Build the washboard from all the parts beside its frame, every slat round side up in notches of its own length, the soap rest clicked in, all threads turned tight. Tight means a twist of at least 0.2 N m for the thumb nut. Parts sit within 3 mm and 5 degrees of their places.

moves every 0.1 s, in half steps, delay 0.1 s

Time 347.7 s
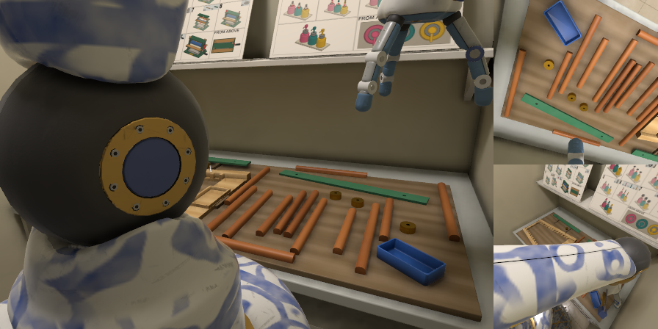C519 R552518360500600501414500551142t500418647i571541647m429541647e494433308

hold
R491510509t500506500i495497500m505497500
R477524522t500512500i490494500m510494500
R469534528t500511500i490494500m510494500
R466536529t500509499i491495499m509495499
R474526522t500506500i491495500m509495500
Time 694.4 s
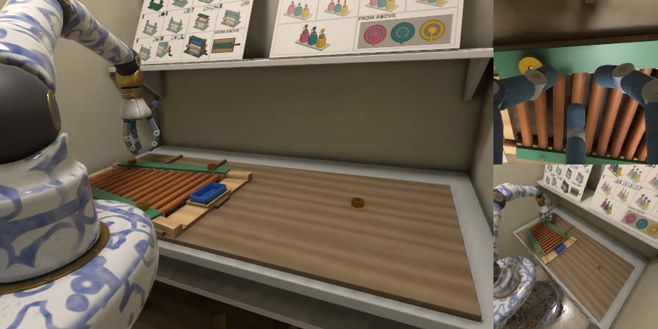C519 R418563482499600501569502427036t500474646i523513647m478513646e412472404

R623480437498436499500
R626484437498436499500
R625490438498436499500
R625494438498436499500
R625496438500436500500
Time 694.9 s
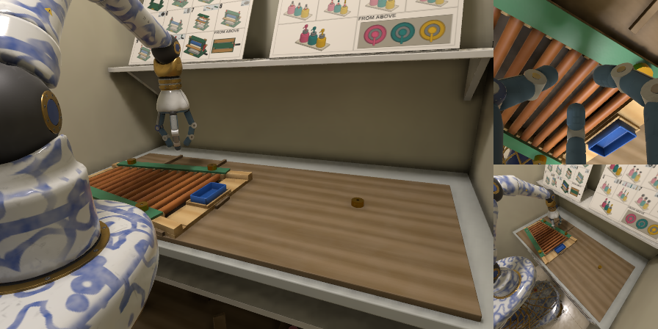C519 R451559466499600501597501478036t500474646i523513647m478513646e430458397

R623498437500434500500
R623500437498434499500
R623504437498436499500
R625506438500436500500
R625508438500434500500
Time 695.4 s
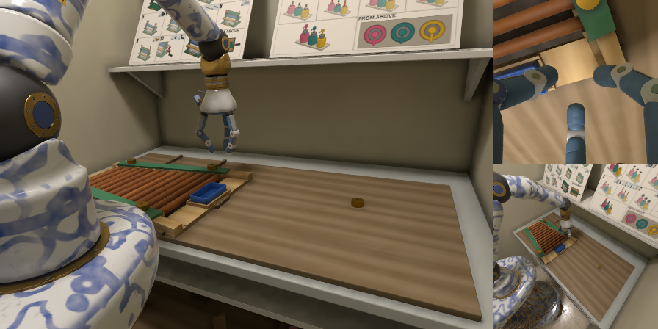C519 R484559450499600501593501536036t500474646i523513647m478513646e450454391

R625510438500434500500
R622512439500436500500
R622514439501436498500
R623518437501436498500
R622522439501436498500
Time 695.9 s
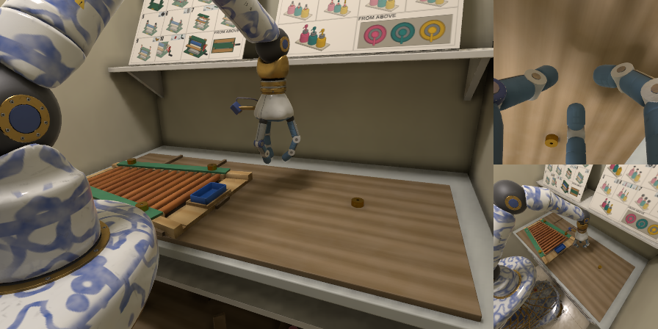C519 R518562434499600501557500582036t500474646i523513647m478513646e471459384

R622526439499436497500
R619534440499438497500
R613542443500442500500
R594554453500450500500
R567560466501464498500
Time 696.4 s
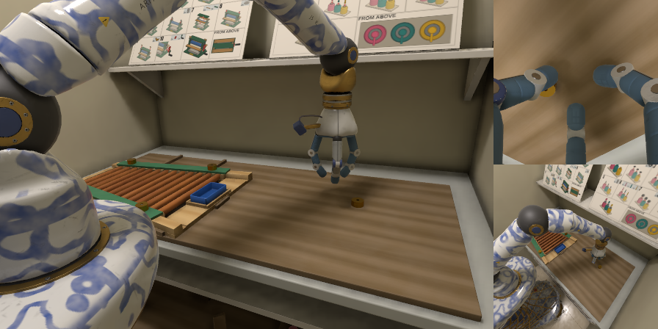C519 R547570420499600501510500600036t500474646i523513647m478513646e489469378

R535540482501480498500
hold
hold
hold
R499500502
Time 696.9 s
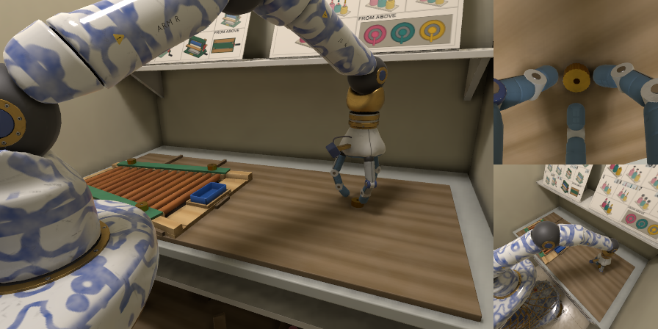C519 R556578415499600501492499600036t500474646i523513647m478513646e496478376

hold
hold
R499500502
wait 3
R501516498
R501530498501500498500t500503500i497498499m502499500
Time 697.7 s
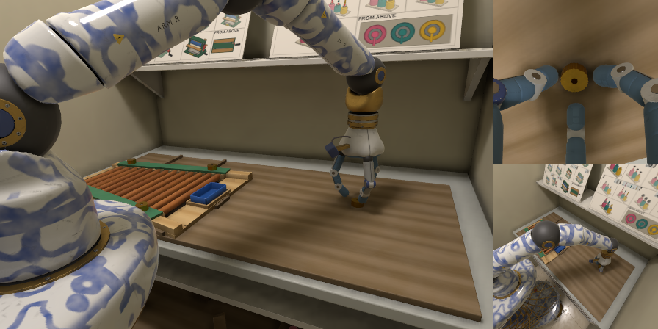C519 R556578415500600501492499600036t500474646i523513647m478513646e496478376

R501524498t500505500i495497499m503498500
Ri495497500m503498500
Rt500505500i496498500m504498500
R500500500t500505500i496498500m504498500
Rt500505500i495497500m504498500
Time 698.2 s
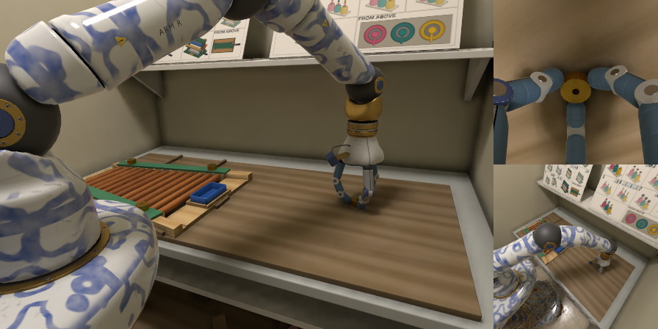C519 R556582415500600501492499600025t500480647i518510647m481511646e497480376

Rt500499500i500499500m504498500
Rt500502498i497498498m503498498
Rt500506497i493495496m507496496
Rt500508497i491495496m507496496
Rt500506498i493497497m505497498
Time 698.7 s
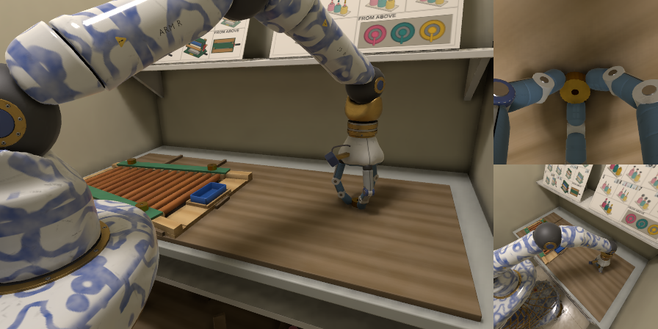C519 R556583415500600501492499600021t500482646i516509646m484510646e497480376

Rm505496498
hold
Ri494496497
hold
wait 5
R488476500500494500500e487480502
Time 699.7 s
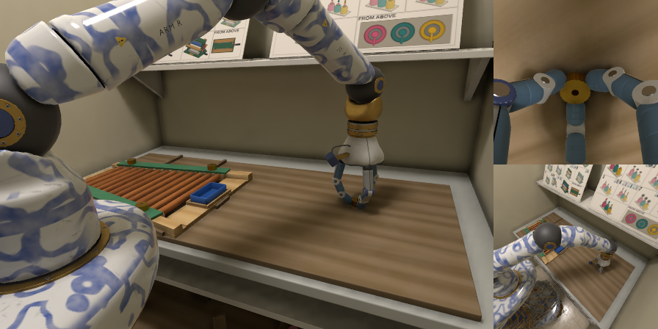C519 R556583415500600501492499600021t500482646i516510646m483510646e497480376

R473454503500486500500e475458500
R442456510500470500500
R413470517500456500500
R396480519499448502500t500506497i493495496m507496496
R395486518499446502500
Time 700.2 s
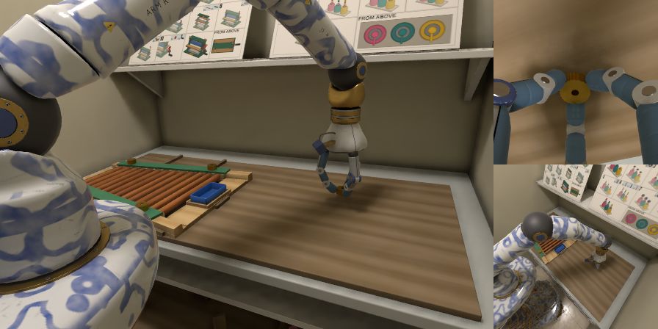C519 R545575417501600501472499596021t500482646i516510646m483510646e489468376

R396490519499444502500t500506498
R395490518499444502500i493495497m507496497
R394492519499446502500
R396494519500446500500
R395494520500446500500
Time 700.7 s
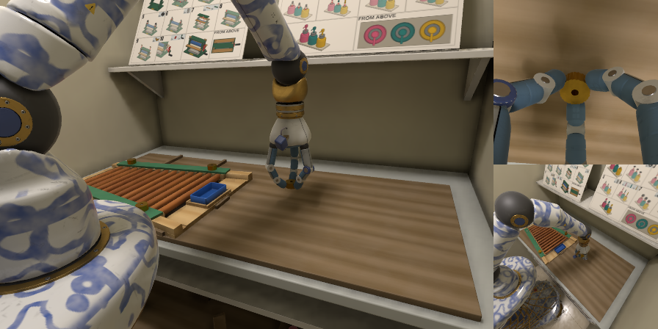C519 R516572421500600501429500570021t500482646i516509646m483510646e478456374

R396492519499444502500
R396494519499444502500
R396496519499446502500
R394496519499446502500
R394496519500446500500
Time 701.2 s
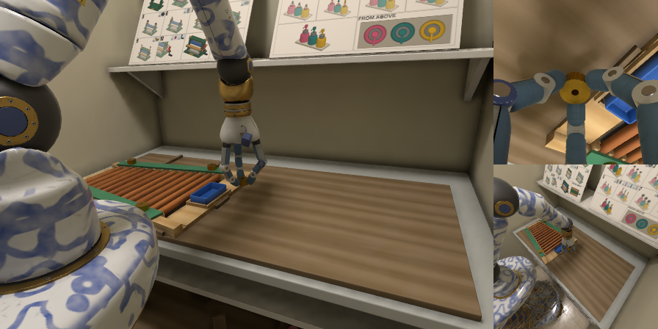C519 R486571427500600501402500522021t500482647i516509646m483510646e466449375

R396496519500446500500
R395496518499446502500
R396496519499446502500
R396498519499446502500
R394498519500444500500
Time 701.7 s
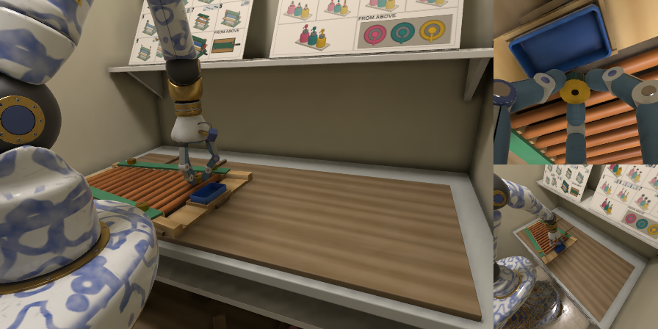C519 R458570431501600500404501472021t500482647i516509646m483510646e457447378

R395498518500446500500
R395498518501446503500
R396498519501446503500
R395498520500446500500
R395500520500446500500
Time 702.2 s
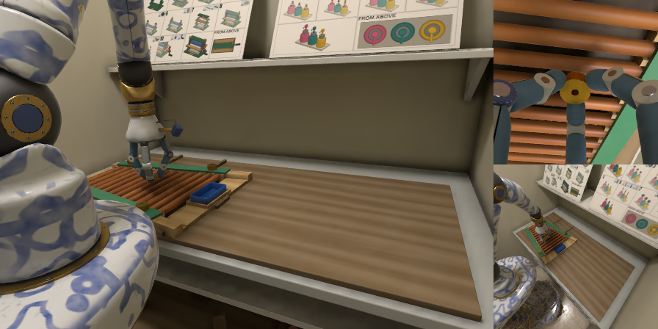C519 R433570435500600501426501432021t500482647i516509646m483510646e451448383

R395500518499444502500
R397500517499446502500e464520533
R396498519502446501500
R394498519502446501500
R396500519502446501500
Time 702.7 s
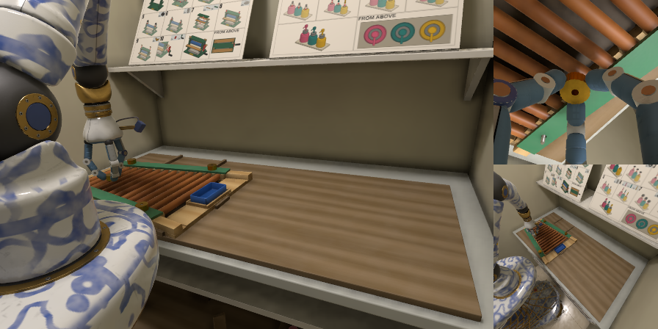C519 R402570441500600500474500404021t500482647i516509646m483510646e439455394

R398502520499446502500
R404504518499450502500t500507497m506495497
R417504514502456501500
R451502507502474501500
hold
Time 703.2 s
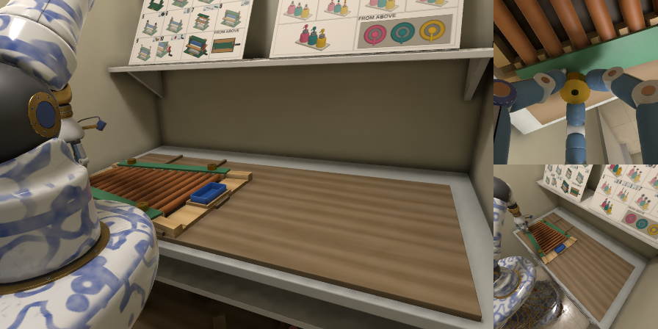C519 R379570445500600500515500401021t500482646i516509646m483510646e431463401

R500498500
hold
R502500501
R511500508
R522502514
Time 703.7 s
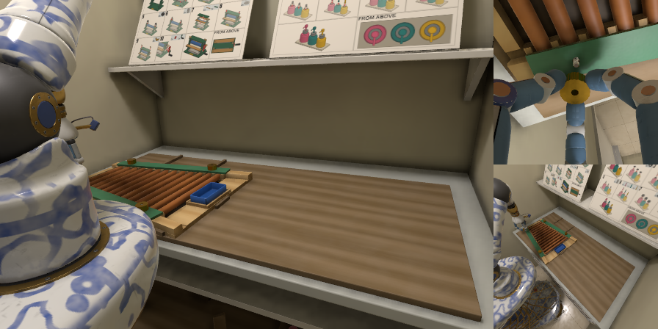C519 R376570445500600500519500402021t500482646i516509646m483510646e430464402

R517504511
R506506506
R502508501
R501512498
R500514500
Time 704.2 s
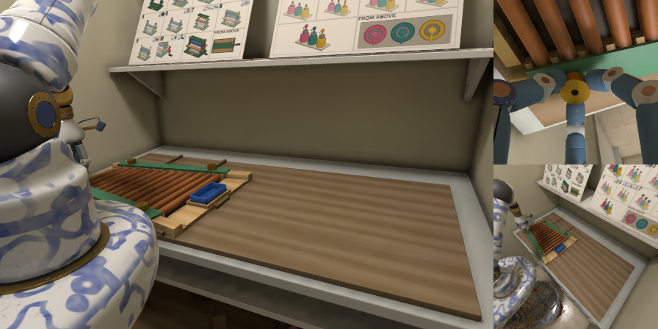C519 R379572447500600500519500402021t500482646i516509646m483510646e431465403

R500514500
R500510500
Ri494494497m506496498
hold
hold
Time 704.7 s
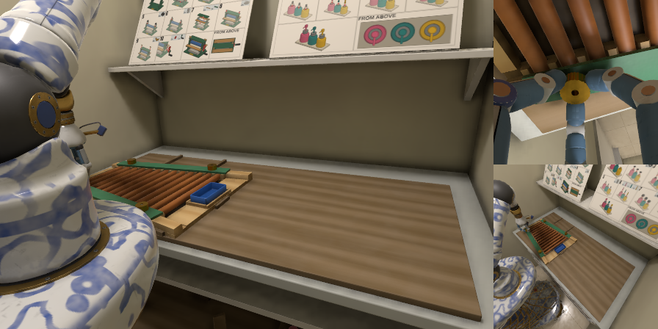C519 R379575447500600500519500402021t500482646i516509646m483510646e431466404

R500500500500548500500
R500500500500598500500
R500500500500620500500
R500500500500622500500
R500500500500622500500i492495496
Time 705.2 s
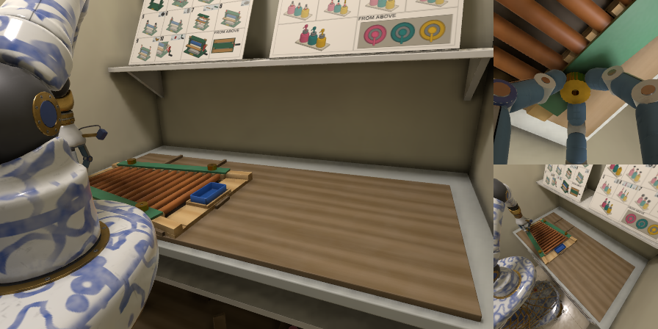C519 R379575447499600500444500417021t500482646i517508646m484511646e425463401

R502500501500622500500
R502500501500622500500
R502500501500622500500
R500500500500622500500i492495496m505493497
R500500500500622500500
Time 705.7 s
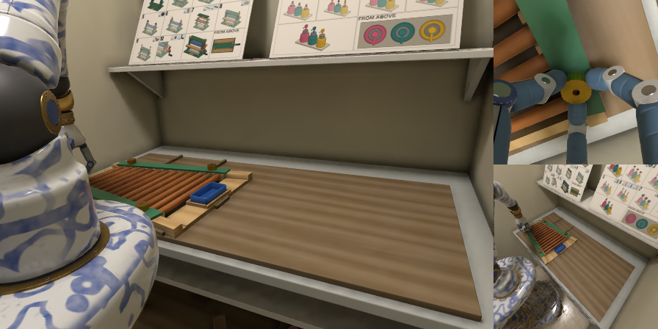C519 R379575447499600500400499504021t500482646i517509646m484511646e418460397

R502500501500622500500
R502500501500622500500
R502500501500622500500
R502500501500622500500
R502500501500622500500i491496496m504494497
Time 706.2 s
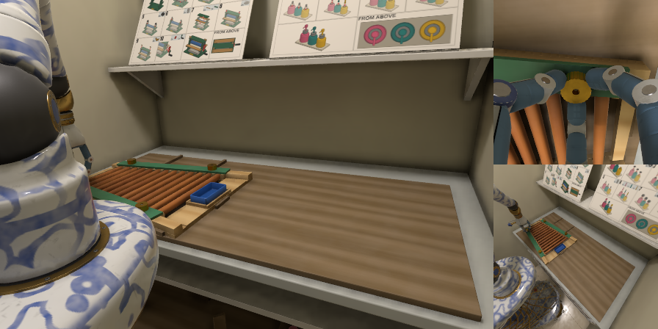C519 R379575447499600501460499591021t500482646i517509646m484510646e409459393

R500500500500622500500
R500500500500622500500
R502500501500622500500
R503500499500622500500
R501500498500620500500e458506481
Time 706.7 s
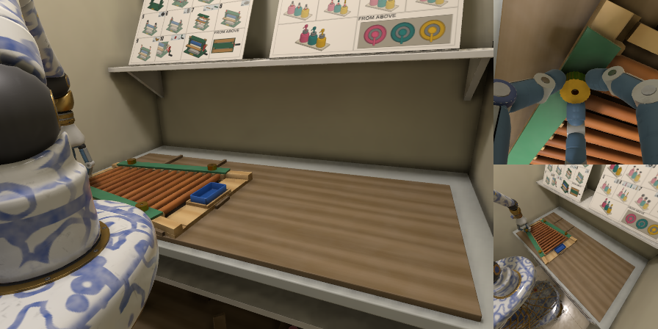C519 R379575447499600500565500576021t500481646i516509646m484510646e400459389

R501500498500622500500
R500500500500622500500t500505498i494498497m503496498
R500500500500620500500t500502499i498499499m501499499
R500500500500614500500t500499500i501500500m500501500
R501500498501572498500t500498500i502500500m499500500
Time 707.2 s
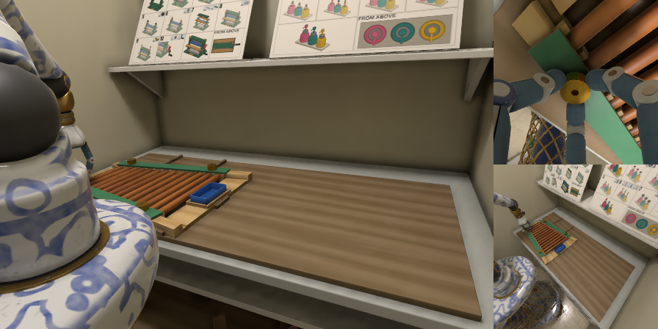C519 R379575447499600500594501466023t500481647i517509646m483511646e388462384

R500500500501526498500t500498500i502501500m498500500
R500500500500504500500t500498500
hold
R500500500500492500500
R500500500500452500500
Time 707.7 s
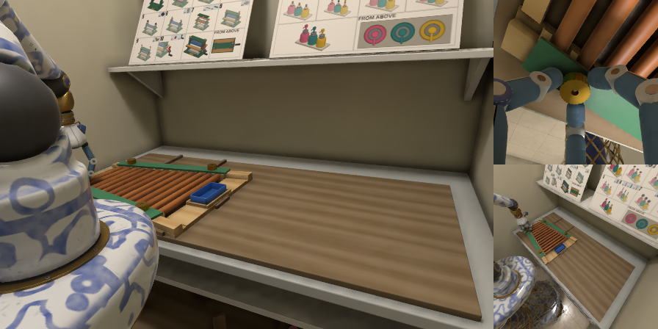C519 R379575447499600500590501457027t500478647i519510646m481511646e387463384

R500498500500412500500i501501500
R500498500500390500500
R499498497500386500500
R500500500500386500500
R502500501500386500500t500499500
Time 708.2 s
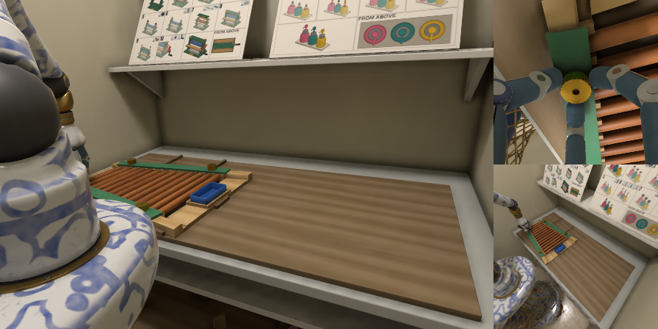C519 R379575447499600501593501538028t500478647i520511646m481511646e393460386

R500498500500388500500
R500498500500388500500
R500500500500388500500
R500500500500386500500
R501500498500386500500
